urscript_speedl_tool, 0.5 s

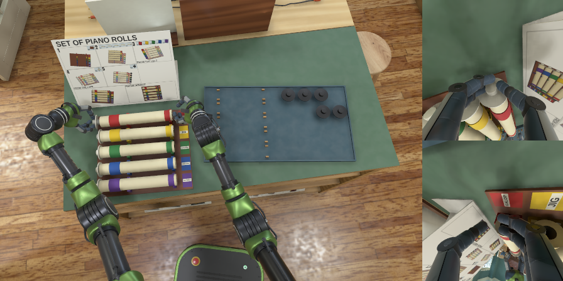R -136 1139 484, -57 73 39, -14 38 -92, 17, tips 0 -18 145, 12 17 147, -12 17 147. L -483 1149 440, 30 94 15, 26 -23 94, 9, tips 0 15 145, 12 -4 145, -12 -18 147. Base. Camera 1194, 0 95 30, 100 0 0

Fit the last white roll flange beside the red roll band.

speedl(in_tool([0.000, 0.000, 0.000, 0.00, 0.00, 0.00]), a=5) # right
rq_move(220) # right
set_thumb([0.000, 0.000, 0.000]) # right
set_index([0.000, 0.000, 0.000]) # right
set_middle([0.000, 0.000, 0.000]) # right
speedl(in_tool([-0.004, 0.000, 0.005, -0.04, -0.09, -0.01]), a=5) # left
rq_move(255) # left
set_thumb([0.000, 0.000, 0.000]) # left
set_index([0.000, 0.000, 0.000]) # left
set_middle([0.000, 0.000, 0.000]) # left
set_base([0.000, 0.000, 0.000])
